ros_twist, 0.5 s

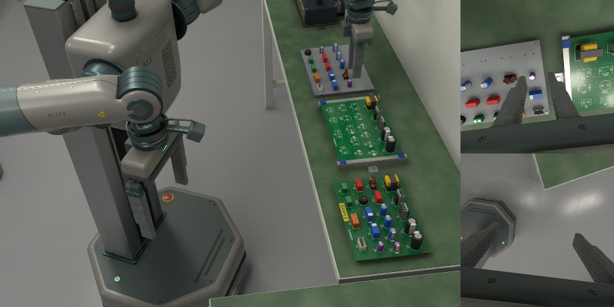R 386 -462 267, 0 0 -100, 0 -100 0, 128. L 582 320 82, 1 0 -100, 45 -90 0, 37. Base. Camera 805 -1031 1039, -32 65 -69, 93 37 -7

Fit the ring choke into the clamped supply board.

right_twist: {linear: {x: 0.000, y: 0.001, z: 0.000}, angular: {x: 0.00, y: 0.00, z: 0.00}}
right_gripper: {position: 0.128}
left_twist: {linear: {x: -0.041, y: 0.067, z: -0.030}, angular: {x: 0.00, y: 0.00, z: 0.00}}
left_gripper: {position: 0.037}
cmd_vel: {linear: {x: 0.000, y: 0.000}, angular: {z: 0.000}}
